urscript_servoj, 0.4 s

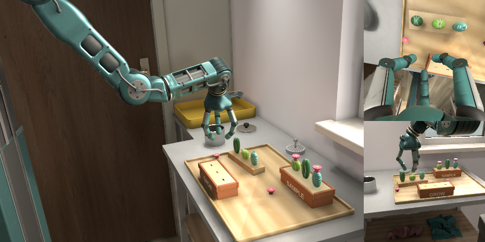R joints -19 29 69 36 -80 114, 522 221 131, 0 0 -100, -9 -100 0, 39, tips 0 -28 152, 24 14 152, -24 14 152. Torso joints 792. Base. Camera 339 -884 595, 5 94 -34, 99 -9 -9
servoj([-0.3344, 0.5019, 1.1973, 0.6336, -1.4034, 1.9858])
rq_move(187)
set_thumb([0.000, -0.028, 0.152])
set_index([0.024, 0.014, 0.152])
set_middle([-0.024, 0.014, 0.152])
set_torso([0.792])
set_base([0.000, 0.000, 0.0000])

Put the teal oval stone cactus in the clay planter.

servoj([-0.3385, 0.4886, 1.2260, 0.6297, -1.4106, 1.9950])
set_base([0.067, -0.004, -0.1202])
